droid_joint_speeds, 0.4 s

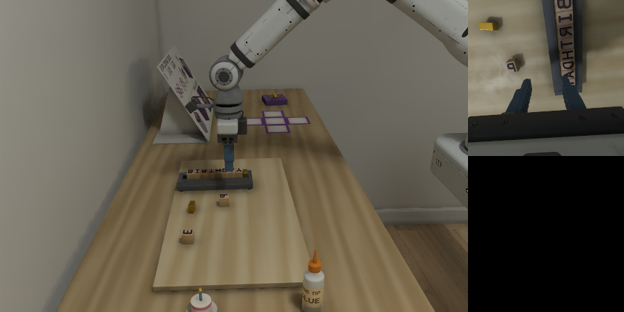R joints 9 48 86 0 46 -7, 667 -93 100, 0 0 -100, -3 -100 0, 44. Torso joints 543. Base. Camera 644 884 543, 1 -92 -40, -100 0 -2

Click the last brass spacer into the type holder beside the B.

[-0.27, 0.42, -0.79, -0.01, 0.37, 0.49, 0.60, 0.000, 0.000, 0.000, 0.000]
